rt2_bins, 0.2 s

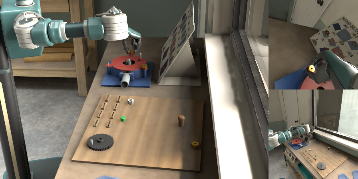R 514 90 77, -2 1 -100, 94 34 -1, 17, tips 14 30 124, 23 62 125, 6 62 125, -10 42 56, -22 42 51. Base. Camera 152 -1812 906, 17 86 -47, 98 -21 -3

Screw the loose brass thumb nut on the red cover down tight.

0 128 128 128 127 128 51 249 128 128 128 128 128 128 128 128 128 128 128 128 128 128 128 128 128 128
